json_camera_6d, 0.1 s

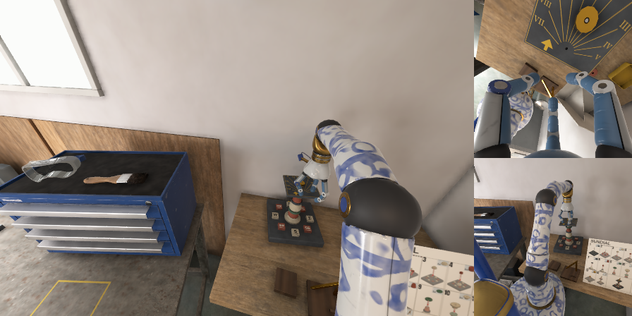R 284 138 648, -2 88 47, 99 8 -11, 49, tips 0 -33 147, 28 16 146, -28 16 146. Base. Camera 770, 0 -85 -53
{"arm": {"position": [0.284, 0.138, 0.648], "rotation": [0.138, -0.462, 0.876, 0.990, 0.082, -0.112], "gripper": 0.049, "thumb": [0.000, -0.033, 0.147], "index": [0.028, 0.016, 0.146], "middle": [-0.028, 0.016, 0.146]}, "base": [0.000, 0.000, 0.000]}

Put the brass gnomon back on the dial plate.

{"arm": {"position": [0.288, 0.188, 0.610], "rotation": [-0.199, -0.386, 0.901, 0.980, -0.096, 0.175], "gripper": 0.049, "thumb": [0.000, -0.033, 0.146], "index": [0.028, 0.016, 0.146], "middle": [-0.028, 0.017, 0.146]}, "base": [0.000, 0.000, 0.000]}
